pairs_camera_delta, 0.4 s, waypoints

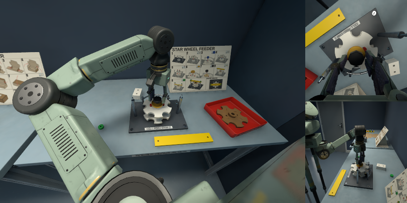R 24 -17 491, 0 73 69, -89 -31 33, 51. Base. Head -25 43. Camera 462, 0 -73 -69

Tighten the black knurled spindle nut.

position x=+0 y=-1 z=-1 rotation rx=-0.1 ry=-37.4 rz=-35.9 grip=+1 | base forward=+0 left=+0 turn_left=+0.0
